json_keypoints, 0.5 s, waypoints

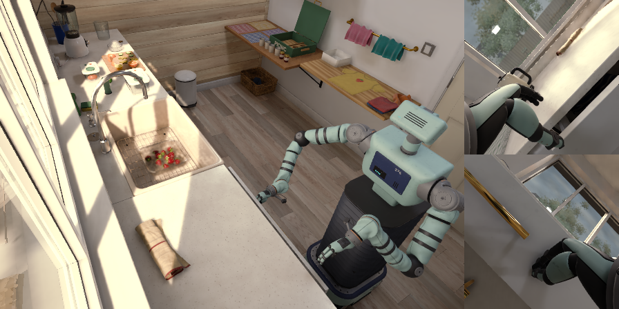R 584 -323 778, 76 8 -64, 64 6 77, 0, tips 13 34 104, 18 42 105, 4 38 103. L 565 144 975, 34 0 -94, -94 1 -34, 70, tips 12 2 105, 18 -81 106, 3 -81 105. Base. Camera 1249 468 2063, -40 -63 -67, -87 49 6
{"right": {"points": [493.0, -332.7, 855.1, 578.0, -324.1, 770.3, 590.8, -322.9, 785.6], "thumb": [12.5, 33.9, 103.9], "index": [18.0, 41.7, 105.0], "middle": [3.6, 37.9, 103.0]}, "left": {"points": [524.7, 144.4, 1087.4, 522.9, 144.3, 959.2, 607.9, 143.4, 989.8], "thumb": [12.4, 2.2, 104.6], "index": [17.9, -80.8, 105.6], "middle": [3.3, -80.6, 105.3]}, "base": [0.0, 0.0, 0.000]}

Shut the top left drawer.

{"right": {"points": [520.7, -333.5, 855.7, 605.4, -325.2, 770.5, 618.3, -323.9, 785.7], "thumb": [12.6, 37.2, 102.5], "index": [18.0, 40.4, 104.6], "middle": [3.2, 41.2, 104.6]}, "left": {"points": [525.4, 144.2, 1087.1, 523.5, 144.2, 958.8, 608.6, 143.2, 989.4], "thumb": [12.5, 1.6, 104.5], "index": [17.8, -81.0, 105.6], "middle": [3.4, -80.3, 105.2]}}
